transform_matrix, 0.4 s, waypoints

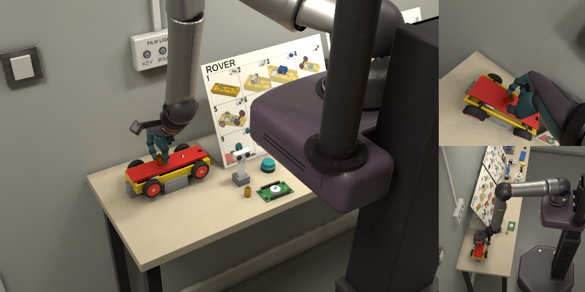R 539 180 90, 0 0 -100, 100 0 0, 10, tips 8 29 124, 23 62 125, 6 45 67, -10 42 59, -22 40 54. Base. Camera -474 589 884, 71 -41 -57, -51 -86 -1
matrix: 0.004 1.000 -0.001 0.539 1.000 -0.004 0.004 0.180 0.004 -0.001 -1.000 0.090; gripper: 0.010; thumb: 0.008 0.029 0.124; index: 0.023 0.062 0.125; middle: 0.006 0.045 0.067; ring: -0.010 0.042 0.059; little: -0.022 0.040 0.054
base: 0.000 0.000 0.000

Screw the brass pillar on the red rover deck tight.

gripper: 0.000; thumb: 0.010 0.043 0.123; index: 0.023 0.047 0.123; middle: 0.006 0.045 0.069; ring: -0.010 0.042 0.060; little: -0.021 0.040 0.055
